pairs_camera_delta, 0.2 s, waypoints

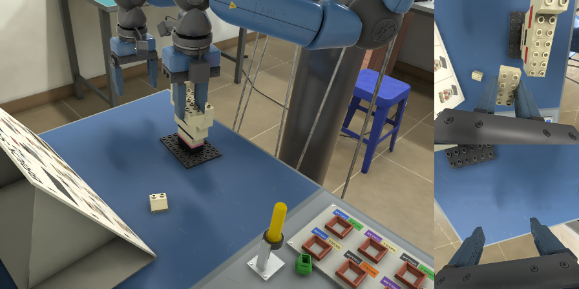R -202 -149 927, -6 80 59, -82 29 -48, 80. L -53 -69 716, -7 80 59, 89 -21 40, 31. Base. Camera 539, 7 -80 -59

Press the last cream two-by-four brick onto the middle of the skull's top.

R: position x=-20 y=+10 z=+24 rotation rx=+0.0 ry=-1.0 rz=-0.4 | L: position x=+1 y=-46 z=+28 rotation rx=+0.5 ry=-0.2 rz=-0.4 grip=-30 | base forward=+0 left=+0 turn_left=+0.0
